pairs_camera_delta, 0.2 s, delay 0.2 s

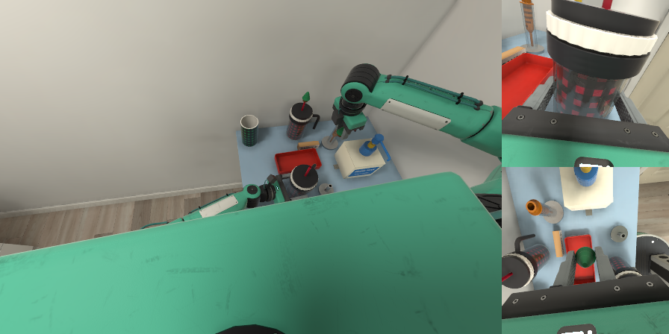R 317 -123 663, 21 41 89, 23 86 -45, 30. L 198 77 781, 95 -16 28, 28 85 -45, 89. Base. Camera 800, 0 -46 -89

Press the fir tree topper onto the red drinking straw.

R: position x=-71 y=+47 z=-55 rotation rx=-0.3 ry=-0.1 rz=+0.1 grip=-10 | L: position x=+0 y=+0 z=+0 grip=-10 | base forward=+0 left=+0 turn_left=+0.0
